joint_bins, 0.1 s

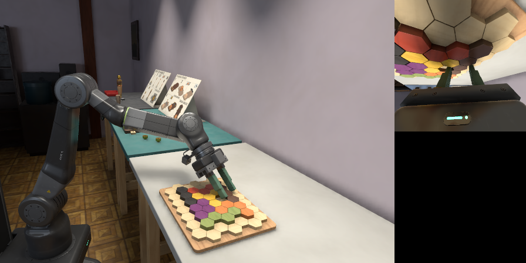R joints 5 27 75 -33 48 54, 663 -201 858, 48 -45 -75, 68 73 0, 42. Torso joints 136. Camera 470 -857 1245, 14 95 -29, 99 -14 3

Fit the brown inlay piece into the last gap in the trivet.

128 128 127 129 129 127 97 128
